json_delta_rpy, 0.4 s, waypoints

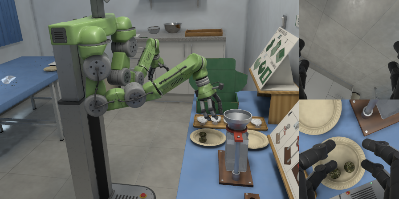R 571 -72 157, 36 -15 -92, -37 -93 1, 38, tips 18 -27 146, 18 27 147, -18 27 147, -18 -28 146. L 192 613 133, 9 33 -94, -84 -49 -25, 126, tips 18 74 147, 18 -74 147, -18 -74 147, -18 74 147. Base. Camera 551 -1264 706, -21 91 -37, 98 21 -5

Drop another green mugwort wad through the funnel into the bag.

{"right": {"position": {"x": -39.7, "y": 69.5, "z": -98.0}, "rotation": {"roll": -0.3, "pitch": -1.1, "yaw": -0.6}, "grip": 0.31, "thumb": {"thumb_x": 0.0, "thumb_y": -0.1, "thumb_z": 0.0}, "index": {"index_x": 0.0, "index_y": 0.3, "index_z": 0.1}, "middle": {"middle_x": 0.0, "middle_y": 0.4, "middle_z": -0.1}, "ring": {"ring_x": 0.0, "ring_y": 0.1, "ring_z": 0.2}}, "left": {"position": {"x": -0.1, "y": -0.2, "z": 0.1}, "rotation": {"roll": 0.1, "pitch": 0.0, "yaw": 0.0}}, "base": {"forward": -0.1, "left": 0.1, "turn_left": 0.0}}
